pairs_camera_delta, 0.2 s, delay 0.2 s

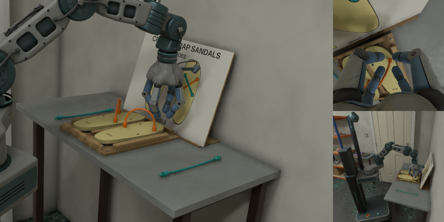R -14 -1 1306, -10 92 38, -45 30 -84, 32, tips 0 -26 157, 25 0 157, 0 25 157, -25 0 158. Base. Camera 490, 10 -95 -30

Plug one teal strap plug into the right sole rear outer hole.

position x=+68 y=+15 z=-50 rotation rx=+12.5 ry=+1.9 rz=-24.1 grip=+1 thumb thumb_x=+0 thumb_y=+0 thumb_z=+0 index index_x=+1 index_y=+0 index_z=+0 ring ring_x=+0 ring_y=+0 ring_z=+0 | base forward=+0 left=+0 turn_left=+0.0
